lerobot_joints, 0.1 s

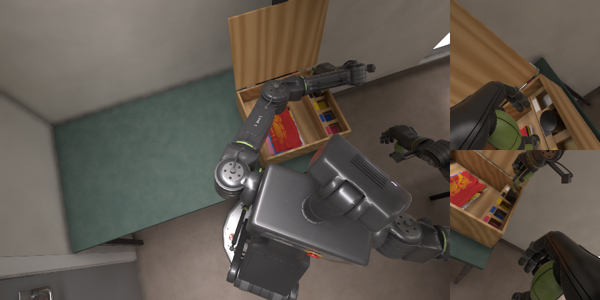R joints 64 80 -67 133 71 -57 25, 392 -250 213, 0 0 -100, 86 51 0, 38, tips 8 6 124, 21 62 125, 4 57 125, -12 58 122, -28 59 109. L joints 80 -3 -86 53 44 -101 91, 598 31 164, -12 13 -98, -75 -66 1, 47, tips 15 -15 125, 23 -78 125, 6 -78 126, -10 -40 66, -21 -39 60. Torso joints 471. Base. Camera -123 153 1194, 30 14 -95, 33 -94 -3
{"right_j1.pos": 64.1, "right_j2.pos": 80.4, "right_j3.pos": -66.6, "right_j4.pos": 132.5, "right_j5.pos": 70.6, "right_j6.pos": -57.1, "right_j7.pos": 24.9, "right_grip.pos": 39, "right_thumb_x.pos": 8.3, "right_thumb_y.pos": 6.5, "right_thumb_z.pos": 123.6, "right_index_x.pos": 20.9, "right_index_y.pos": 61.9, "right_index_z.pos": 125.2, "right_middle_x.pos": 4.1, "right_middle_y.pos": 56.7, "right_middle_z.pos": 125.1, "right_ring_x.pos": -12.3, "right_ring_y.pos": 57.6, "right_ring_z.pos": 121.7, "right_little_x.pos": -28.1, "right_little_y.pos": 59.2, "right_little_z.pos": 109.5, "left_j1.pos": 80.0, "left_j2.pos": -3.1, "left_j3.pos": -85.7, "left_j4.pos": 53.1, "left_j5.pos": 43.5, "left_j6.pos": -100.6, "left_j7.pos": 91.4, "left_grip.pos": 49, "left_thumb_x.pos": 15.5, "left_thumb_y.pos": -15.4, "left_thumb_z.pos": 124.6, "left_index_x.pos": 23.5, "left_index_y.pos": -77.7, "left_index_z.pos": 125.2, "left_middle_x.pos": 6.1, "left_middle_y.pos": -78.0, "left_middle_z.pos": 125.5, "left_ring_x.pos": -9.8, "left_ring_y.pos": -39.9, "left_ring_z.pos": 65.9, "left_little_x.pos": -21.3, "left_little_y.pos": -38.6, "left_little_z.pos": 60.0, "t1.pos": 471.4, "forward.pos": 0.0, "left.pos": 0.0, "turn_left.pos": 0.0}

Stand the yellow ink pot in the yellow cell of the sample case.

{"right_j1.pos": 64.1, "right_j2.pos": 80.3, "right_j3.pos": -66.6, "right_j4.pos": 132.6, "right_j5.pos": 70.5, "right_j6.pos": -57.2, "right_j7.pos": 25.0, "right_grip.pos": 39, "right_thumb_x.pos": 8.5, "right_thumb_y.pos": 6.6, "right_thumb_z.pos": 123.6, "right_index_x.pos": 20.9, "right_index_y.pos": 62.1, "right_index_z.pos": 125.3, "right_middle_x.pos": 3.8, "right_middle_y.pos": 56.5, "right_middle_z.pos": 125.0, "right_ring_x.pos": -12.3, "right_ring_y.pos": 57.9, "right_ring_z.pos": 121.8, "right_little_x.pos": -28.0, "right_little_y.pos": 59.2, "right_little_z.pos": 109.5, "left_j1.pos": 79.8, "left_j2.pos": 0.2, "left_j3.pos": -85.7, "left_j4.pos": 59.3, "left_j5.pos": 43.5, "left_j6.pos": -101.3, "left_j7.pos": 91.3, "left_grip.pos": 60, "left_thumb_x.pos": 15.5, "left_thumb_y.pos": -10.4, "left_thumb_z.pos": 124.6, "left_index_x.pos": 23.5, "left_index_y.pos": -83.7, "left_index_z.pos": 125.2, "left_middle_x.pos": 6.1, "left_middle_y.pos": -83.0, "left_middle_z.pos": 125.5, "left_ring_x.pos": -9.9, "left_ring_y.pos": -39.9, "left_ring_z.pos": 65.8, "left_little_x.pos": -21.1, "left_little_y.pos": -38.6, "left_little_z.pos": 60.1, "t1.pos": 471.4, "forward.pos": 0.0, "left.pos": -0.1, "turn_left.pos": 0.0}
